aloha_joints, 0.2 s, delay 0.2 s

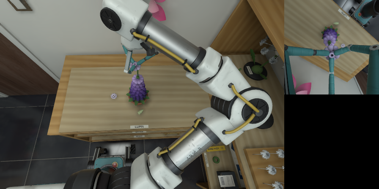R joints 136 54 -92 112 122 -108 -33, 503 -245 1114, 0 1 -100, -10 100 1, 13, tips 0 -13 166, 12 6 167, -11 6 167. Torso joints 242. Base. Camera 169 -247 1587, 40 -4 -91, -5 -100 2
[2.368, 0.942, -1.598, 1.950, 2.133, -1.876, -0.576, 0.07, 0.000, -0.013, 0.166, 0.012, 0.006, 0.167, -0.011, 0.006, 0.167, 0.242, 0.000, 0.000, 0.000]

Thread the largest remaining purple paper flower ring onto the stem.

[2.378, 0.950, -1.608, 1.934, 2.126, -1.893, -0.600, 0.00, 0.000, -0.012, 0.165, 0.009, 0.005, 0.165, -0.009, 0.005, 0.166, 0.242, 0.000, 0.000, 0.000]
